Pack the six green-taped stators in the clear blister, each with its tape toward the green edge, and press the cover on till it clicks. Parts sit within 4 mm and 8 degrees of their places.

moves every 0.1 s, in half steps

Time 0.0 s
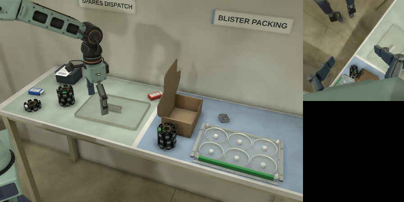C534 R454657473500600501454499589138e391550424

hold
B503499503
B509498512
B519496525
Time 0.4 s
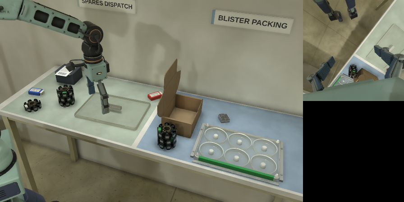C534 R454656474500600501453499588138e392550424

B528494537
B537493547
B544492556
B550491566
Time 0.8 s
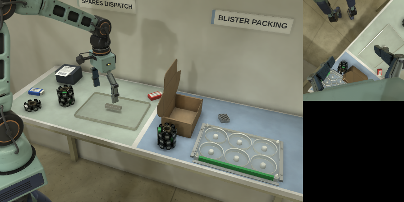C534 R459656493500600501439499579138e404550433

B554491571
B558491576
B560491577
B558491576
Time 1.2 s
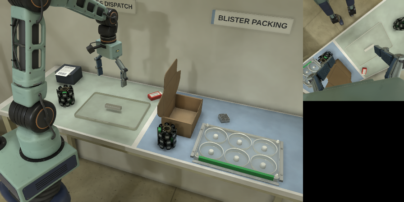C534 R461657521500600501423499563138e421550449

B558491575
B554491570
B549491563
B542492556
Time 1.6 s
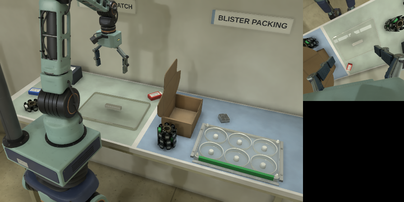C534 R457657546500600500411499546138e433550468

B536493548
B527495536
B519496525
B509498512
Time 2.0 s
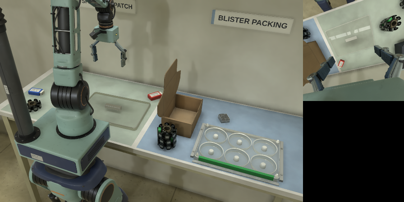C534 R454657558500600500407499537138e438550479

hold
hold
hold
hold
hold
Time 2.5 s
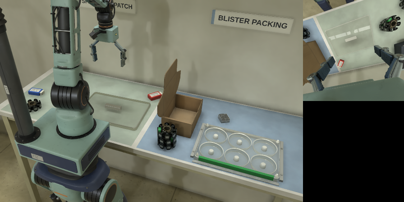C534 R453657558499600501407499537138e438550480

hold
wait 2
R510490490500500500468e492498492
R522478478498500498500
R536466462498498498500
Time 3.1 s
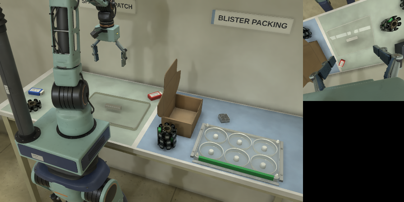C534 R456654556500600500407500537128e437549478

R550458450500496500500
R558450438500494500500
R562448430498492500500
R564450426498492500500
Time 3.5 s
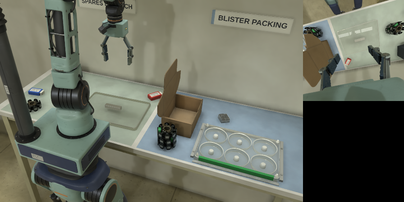C534 R468644543500600500405500532106e437548465

R566454424498490500500
R566462418498490500500
R566468414498490500500
R566478412498488500500
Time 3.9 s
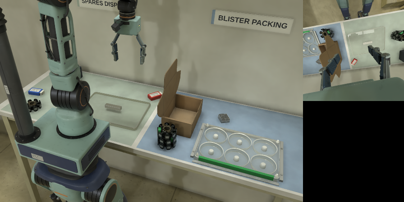C534 R482635526499600501403499525106e436547453

R564488410498488498500
R564504408498490498500
R562520410498490500500
R560540418498490500500
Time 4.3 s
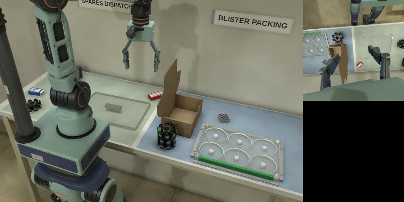C534 R496636506499600501401499517106e434548447

R558556424498488498500
R556572436498488498500
R554582448498490498500
R552588462498490500500
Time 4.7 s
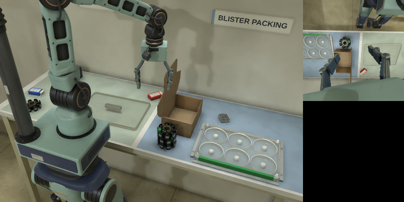C534 R509650492499600500400499509106e438548453

R550596472500490500500
R548602480500492498500
R544602486
R538590492500498498500
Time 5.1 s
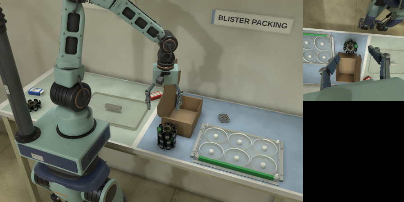C534 R519672487499600500400499503106e450550474

R530580498
R520560502
R510540502
R504520500
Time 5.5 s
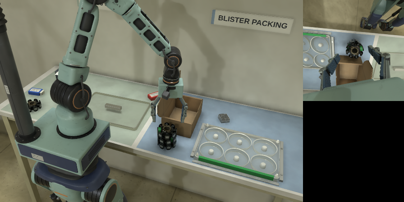C534 R524685486499600500400499502106e461555484

hold
hold
hold
R498510510
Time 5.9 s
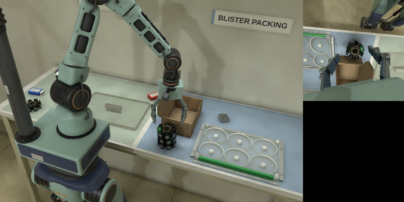C534 R524686486500600500400500502106e461555485

R496520518
R494532520
R494538516
R498538508500502500500
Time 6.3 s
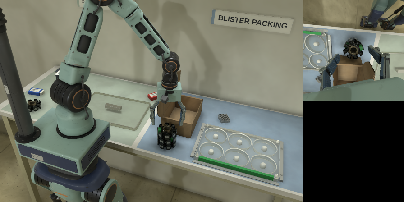C534 R523692490500600500400500502106e464558488

R498532504
R500526500
R500522500
R500514500
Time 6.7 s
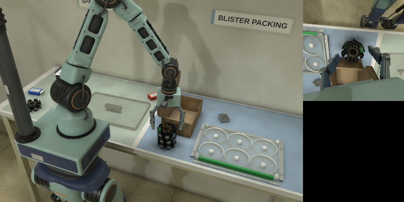C534 R523698491500600500400500503106e468560491

Re500504508
hold
R500498500500500500460
R500500500500500500460
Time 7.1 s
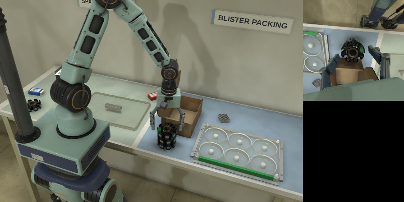C534 R523699491500600500400500503106e468561492

R500500500500500500460
R500500500500500500460
R500500500500500500460
R500500500500500500490
